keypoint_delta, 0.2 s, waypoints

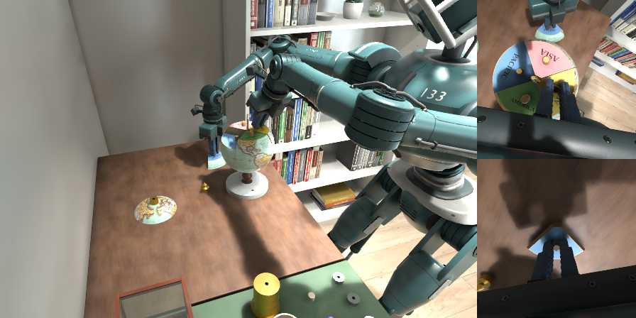R -89 574 961, -1 100 1, 44 0 90, 12. L 55 395 821, -27 88 40, 83 -1 57, 11. Base. Camera 616, 0 53 85, 100 1 0

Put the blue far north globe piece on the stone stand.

R500500500504500510494500489 L500504500491500494509500506 B500500500
